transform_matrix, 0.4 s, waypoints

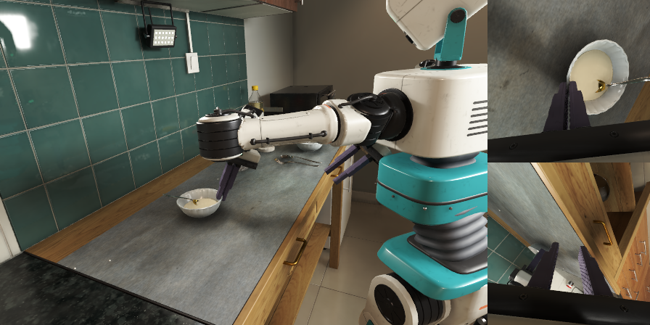R 259 162 86, 18 79 -59, -91 -9 -41, 36. L 353 499 48, 9 41 -91, 12 90 41, 4. Camera -477 681 456, 90 -28 -34, -32 -94 -6
right matrix: 0.375 -0.909 0.183 0.259 -0.607 -0.092 0.789 0.162 -0.701 -0.407 -0.586 0.086; gripper: 0.036
left matrix: -0.989 0.116 0.087 0.353 0.142 0.903 0.405 0.499 -0.032 0.413 -0.910 0.048; gripper: 0.004

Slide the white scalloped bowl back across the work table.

right matrix: 0.375 -0.909 0.183 0.259 -0.608 -0.092 0.789 0.162 -0.700 -0.407 -0.587 0.086
left matrix: -0.990 0.115 0.086 0.354 0.140 0.905 0.403 0.640 -0.032 0.411 -0.911 0.047; gripper: 0.002
